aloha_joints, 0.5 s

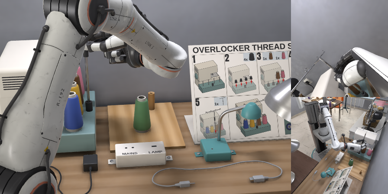R joints 18 29 99 -60 -87 163, 707 88 278, -5 99 -15, 100 5 0, 10, tips 22 51 176, 34 82 178, 9 83 177, -14 61 80, -31 60 72. Torso joints 470. Base. Camera -580 -394 746, 88 21 -43, 23 -97 -1
[0.322, 0.506, 1.721, -1.052, -1.522, 2.839, 0.08, 0.022, 0.051, 0.176, 0.034, 0.082, 0.178, 0.009, 0.083, 0.177, -0.014, 0.061, 0.080, -0.031, 0.060, 0.072, 0.470, 0.000, 0.000, 0.000]

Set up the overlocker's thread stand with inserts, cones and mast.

[0.321, 0.524, 1.725, -1.044, -1.524, 2.815, 0.00, 0.024, 0.068, 0.170, 0.032, 0.074, 0.175, 0.008, 0.075, 0.174, -0.014, 0.060, 0.079, -0.031, 0.060, 0.072, 0.470, 0.000, 0.000, 0.000]
